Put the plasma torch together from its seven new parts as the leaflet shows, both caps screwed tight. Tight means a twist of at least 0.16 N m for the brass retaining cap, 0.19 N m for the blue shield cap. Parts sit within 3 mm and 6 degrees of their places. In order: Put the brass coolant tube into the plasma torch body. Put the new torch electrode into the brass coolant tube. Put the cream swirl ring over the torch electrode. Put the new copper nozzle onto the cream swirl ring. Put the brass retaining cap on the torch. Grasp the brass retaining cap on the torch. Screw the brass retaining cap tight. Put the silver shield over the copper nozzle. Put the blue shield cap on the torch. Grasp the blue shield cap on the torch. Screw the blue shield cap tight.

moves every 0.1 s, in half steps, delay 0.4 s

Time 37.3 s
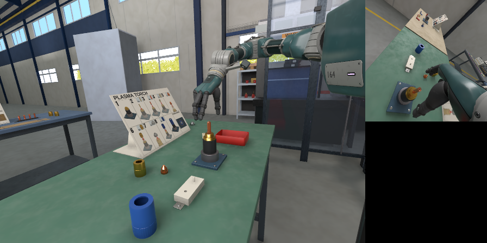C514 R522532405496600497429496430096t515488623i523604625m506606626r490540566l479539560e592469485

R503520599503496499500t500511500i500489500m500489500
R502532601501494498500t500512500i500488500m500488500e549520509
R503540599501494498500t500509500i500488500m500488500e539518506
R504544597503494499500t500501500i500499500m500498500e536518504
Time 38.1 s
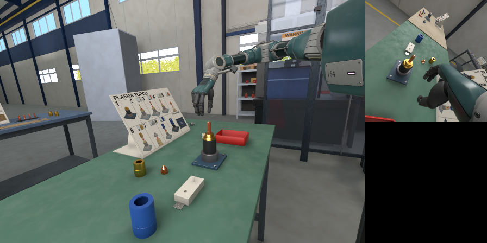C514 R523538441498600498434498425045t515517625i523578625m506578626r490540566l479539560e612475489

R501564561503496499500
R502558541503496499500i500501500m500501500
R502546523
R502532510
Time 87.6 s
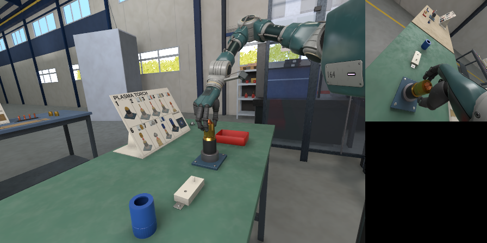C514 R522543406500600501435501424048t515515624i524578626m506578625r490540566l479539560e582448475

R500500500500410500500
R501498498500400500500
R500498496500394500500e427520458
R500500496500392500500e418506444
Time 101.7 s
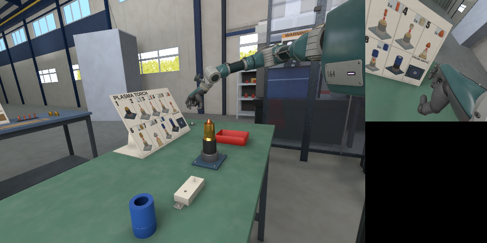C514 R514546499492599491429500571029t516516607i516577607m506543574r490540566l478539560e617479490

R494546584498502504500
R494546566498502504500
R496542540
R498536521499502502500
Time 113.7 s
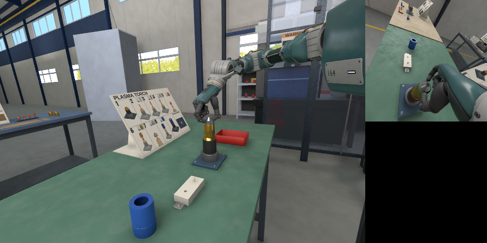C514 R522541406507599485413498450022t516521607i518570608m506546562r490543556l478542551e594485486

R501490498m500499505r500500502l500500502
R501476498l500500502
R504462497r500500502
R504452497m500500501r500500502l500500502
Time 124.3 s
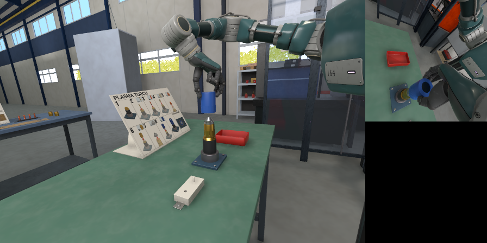C514 R522514405500600499597501525045t515516624i524576625m506576625r490543556l478542551e553452451

hold
R503500495
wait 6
R502508501503500499500
R504518502
R502530501
R503536499
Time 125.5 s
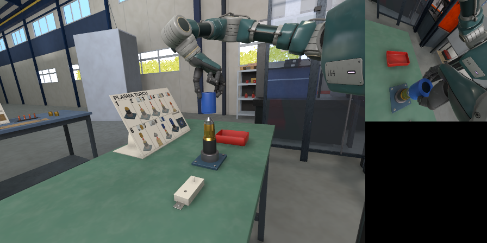C514 R522514405500600499597500525045t515516624i524576625m506576625r490543556l478542551e553452451

R501540498e494518499
R502542496e494518499
R502540496e492520498
R504540497e494520499
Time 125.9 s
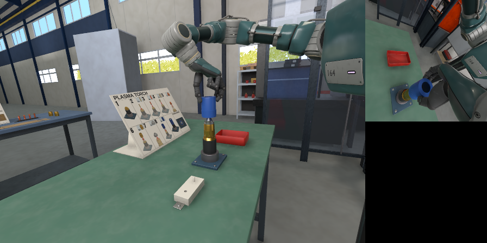C514 R522519406500600500597500525045t515516624i524576625m506576625r490543556l478542551e553454451

R504542497e494522499
R501540498e494522499
R501532498
R502524496
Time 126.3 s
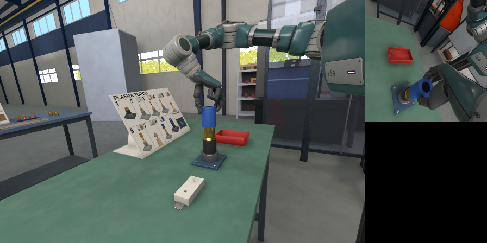C514 R522528406500600500597499525045t515516624i524576625m506576625r490543556l478542551e551458451

R502516496
R502508496
hold
hold
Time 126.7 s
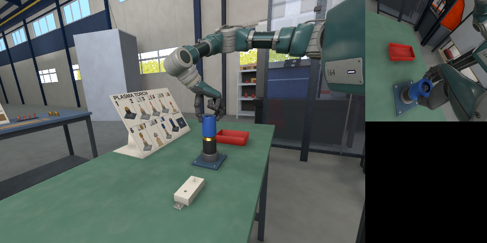C514 R522536406500600500597500525045t515516624i524576625m506576625r490543556l478542551e550462451

R502500501
hold
R503500499500504500500
R503500499500512500500
R503500499500526500500
R503500499499544502500e514502520
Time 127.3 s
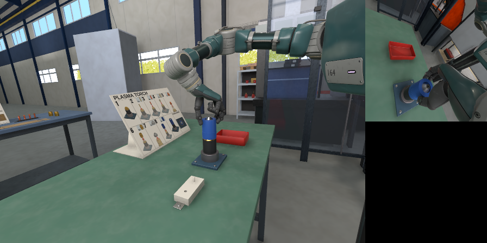C514 R522538406500600500597500525045t515516624i524576625m506576625r490543556l478542551e549464450

R503500499499566502500
R503500499500588500500t504524495e533506543
R503500499500604500500
R504500500500608500500e557502561
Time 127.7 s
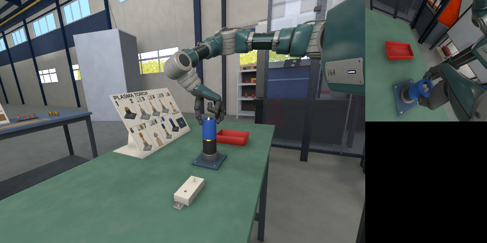C514 R522538406500600500599500511045t514516624i524576625m506576625r490543556l478542551e551464453

R504500500500610500500
R504500497500610500500e571492559
R504500497499610502500t506524495
R503500499501608503500
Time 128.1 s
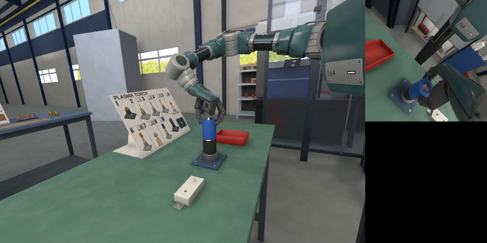C514 R522538406500600500585500448045t514516624i524576625m506577625r490543556l478542551e560465464

R503500499500604500500e569474536
R503500499500594500500
R504500497499584502500e537442502
R504500497499568502500
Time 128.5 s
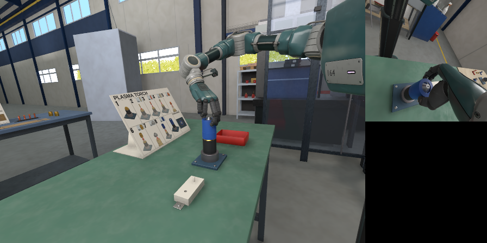C514 R522538406500600500531500405045t514517624i524576625m506577625r490543556l478542551e571463473

R504500497502550501500
R504500497503542499500i498486497e496446476
R505500498501540498500e502472487
R505500498500538500500e506496501
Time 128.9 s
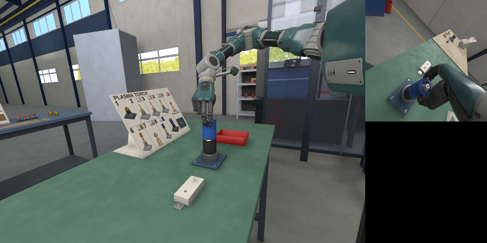C514 R522538406500600500457500410045t516517624i524576625m506577625r490543556l478542551e583451477

R506502496502542501500e509528518
R504500495502554501500t502525494m500488497e513566533
R502500496500564500500e507586535
R501500498499570502500e496584522
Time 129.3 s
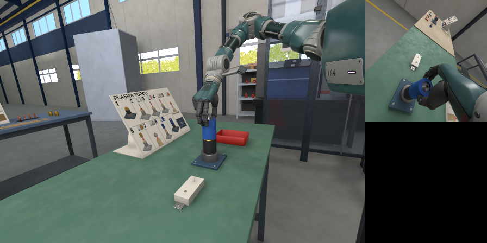C514 R522538405500600500434500425045t516517624i524576625m506577625r490543556l478542551e583444474

R501498498499584502500e473580505
R499498497500600500500
R499498497500608500500
R499498497502608501500
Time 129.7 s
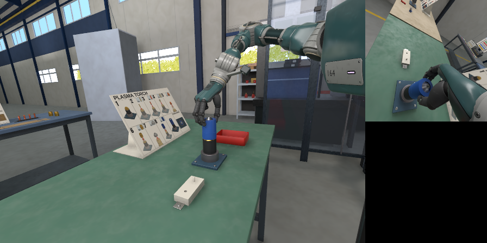C514 R522538405501600500409501459045t516517624i524576625m506577625r490543556l478542551e584459480

R499500497502608501500t502524495e405498427
R499500497500608500500
R499498497501608498500e428492425
R501500498501604498500e442458423
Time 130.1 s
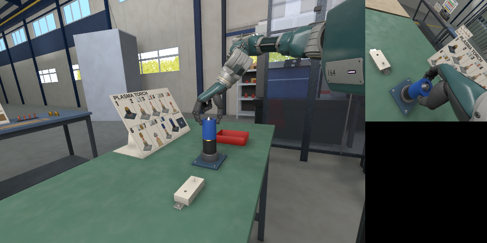C514 R522539406501600499402501521045t516517624i524576625m506577625r490543556l478542551e573466475

R501500498503588499500t502523495i498488498m500490498e458444431
R501500498503568499500t502518497i499491499m500493499e474460449
R501500498501546498500t501506500i500497500m500497500
R501500498500526500500t501499500i500501500m500500499
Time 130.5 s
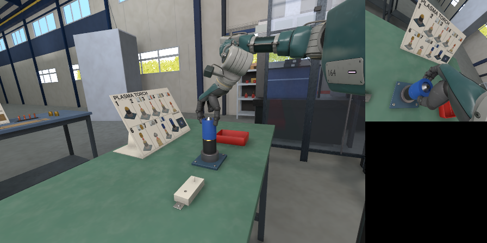C514 R522539406500600499455501589045t515516624i524576625m506576625r490543556l478542551e553464455

R501500498498504499500t501499500m500501500e501494498
R501500498500486500500t501499500i500502500m500502500
R502500496500466500500t501498500i500503500m500503500
R502500496500446500500t500495500i500506500m500505500r500499501l500499501
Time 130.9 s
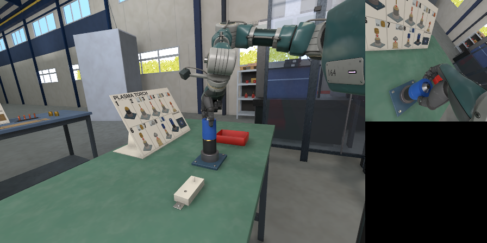C514 R522538406500600501496499600046t515516625i524576625m506577626r490543556l478542551e549459449

R502498496500422500500t500495500m500505500r500500503l500500503
R504498497500404500500t500497500i500504500r500499504l500499504e542478545
R504498497502396501500m501502500r500498507l501497504
R502498496502392501500l501498505e570488570
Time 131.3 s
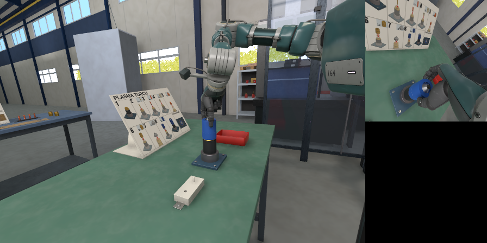C514 R522539406500600500488500599050t516513625i524578625m506579625r490543556l478542551e550457449

R502498496500392500500t500501500r500499505l501499503
R504498497500394500500r500500502e597524588
R503498499500396500500r500500502l500500502
R503500499498398499500
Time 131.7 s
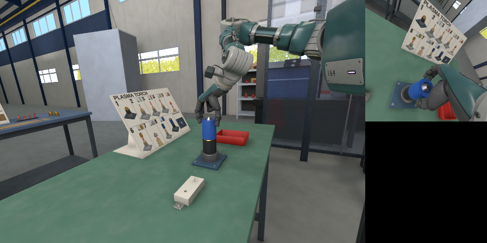C514 R522539406500600500429500570060t515509625i524583625m506584625r490541561l478540555e558454458

R501500498497412501500e562486528
R502500496497428501500
R502498496498436499500
R501498498498442499500
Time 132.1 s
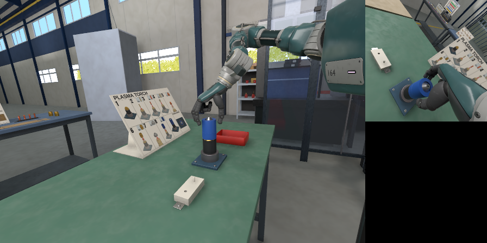C514 R522539406501600501401501489059t515510625i524584625m507584625r490540566l479539559e580456477

R498498499499452502500e496468485
R498500499501458503500e502512505
R501500498500458500500e506552523
R504500497501458498500e509572531
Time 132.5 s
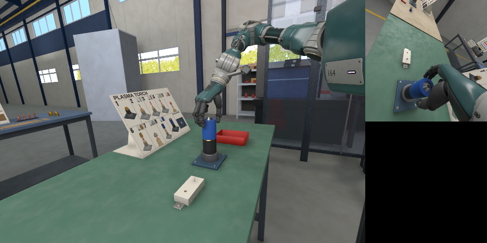C514 R523539405501600500420501439059t515510625i524584625m507584625r490540566l479539560e584448476

R504498497500454500500
R504500497500440500500
R504498497500426500500
R502500496500414500500
